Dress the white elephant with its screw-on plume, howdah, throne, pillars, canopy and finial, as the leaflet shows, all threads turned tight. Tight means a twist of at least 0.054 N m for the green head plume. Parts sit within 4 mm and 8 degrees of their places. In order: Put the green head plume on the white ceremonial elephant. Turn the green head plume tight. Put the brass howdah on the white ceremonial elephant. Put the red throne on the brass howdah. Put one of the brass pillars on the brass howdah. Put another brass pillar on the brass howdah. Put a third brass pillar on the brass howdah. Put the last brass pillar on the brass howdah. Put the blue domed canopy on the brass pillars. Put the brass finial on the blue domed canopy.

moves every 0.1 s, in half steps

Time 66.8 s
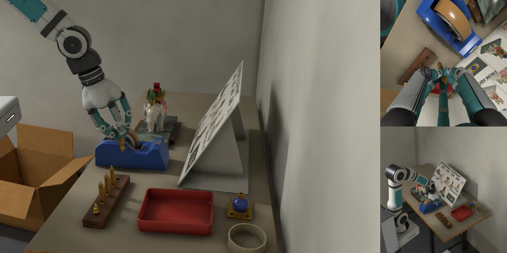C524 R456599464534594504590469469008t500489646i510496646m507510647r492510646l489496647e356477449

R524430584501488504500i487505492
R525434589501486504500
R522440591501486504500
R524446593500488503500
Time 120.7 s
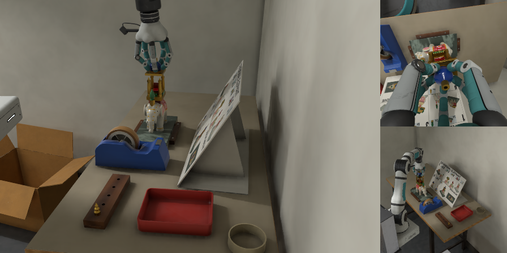C524 R473577542507599512593489536036t500474646i525492647m515521646r485521646l475492646e388490476

hold
hold
hold
R497500497i480507489m492486493
R497504497
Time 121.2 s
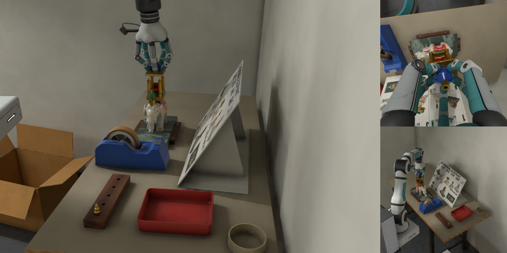C524 R473577541507599512593489536036t500474646i525492647m515521646r485521646l475492646e388490476

R499506496501500501500
R499508499
R499508499
R497508497
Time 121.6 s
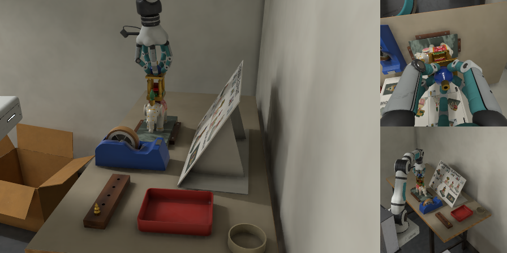C524 R473579541506599512593490536036t500474646i525492647m515521646r485521646l476492646e389491476

R497506497
R497506497501500499500
R499506499
hold
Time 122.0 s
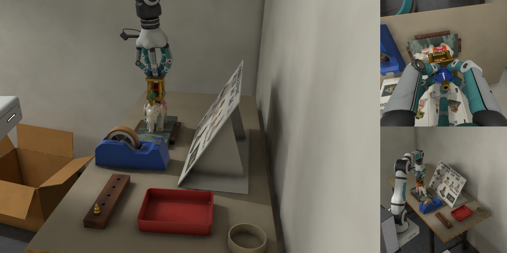C524 R473581541507599513593489536036t500475646i525492647m515521646r485521646l476492646e389491476

hold
Rt500509496i487505493m494491495r507489494l511503495
R497498497t500502499i497501499m499498499r502497499l503501499
Rt500499500i501500500m501500500r500501500l499500500
Rm501500500
Rt500499500m500501500r500500499
Ri500500499m500501500r499500500l499500500
R499496499t500497500i503499500m502503500r498503500l497499500
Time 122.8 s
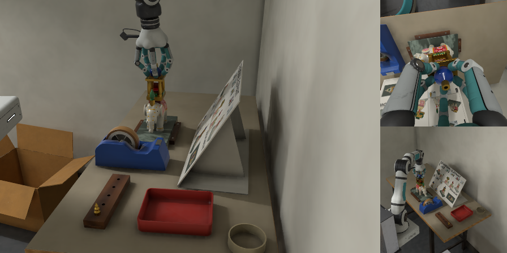C524 R473581541507599512593489536041t500472647i527491647m517523646r483523647l473492646e389491476

Rt500495500i506498500m503504500r496504500l494498500
Ri505498500r497504500l496498500
R497496497i502499500
Rr500501500
hold
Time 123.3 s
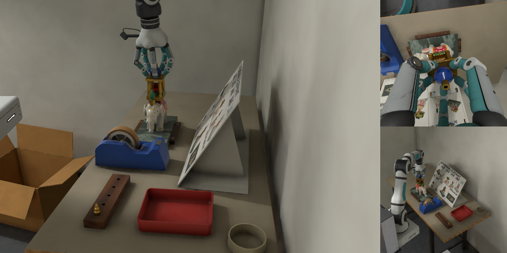C524 R473581541507599512593489536050t500467647i532490647m519527646r480527647l469490646e389491476

R499494499
R499476499
R499454496t500502500i498501500m499499500r501499500l501500500
R496442484t500505500i495502500m497496500r503496500l504501500
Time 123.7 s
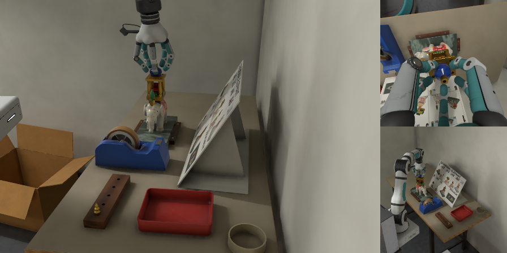C524 R473576541507599513593489536050t500468647i531490647m519527646r481527647l469490646e388490475

R491444467500498497500t500508500i492503500m495493500r505493500l507502500
R484462436502498493500t500510500i490503500m494491500r506491500l510503500
R479486407503500492500t500505500i494502500m497496500r503496500l504502500
R477504393502500490500t500504500i495501500m497496500r503495500l504502500
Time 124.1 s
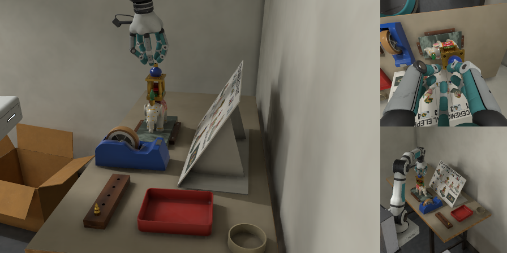C524 R470568528511598514592485536031t500478647i522493647m514519647r486519647l477492646e379483466

R478516392502500487500t500502499i497501498m498498499r502497499l502501499
R477524393502498484500t500506497i491503495m495493496r505492496l508503496
R475528394501498483500t500501500i499500500m499499500r501499500l502500500
R475532394499498482500t500502499i497501499m498497498r502497498l503501499
